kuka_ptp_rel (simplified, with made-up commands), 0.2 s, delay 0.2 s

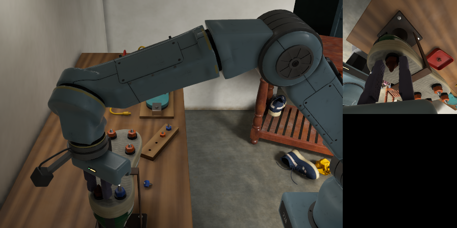R joints -13 35 -5 74 -21 84 104, 634 99 205, 1 0 -100, 86 -51 1, 26. Torso joints 423. Camera 491 570 681, 0 -83 -55, -100 0 1

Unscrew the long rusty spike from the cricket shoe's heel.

PTP_REL {A1 -2.93, A2 0.02, A3 -4.88, A4 0.83, A5 2.63, A6 0.02, A7 16.28}
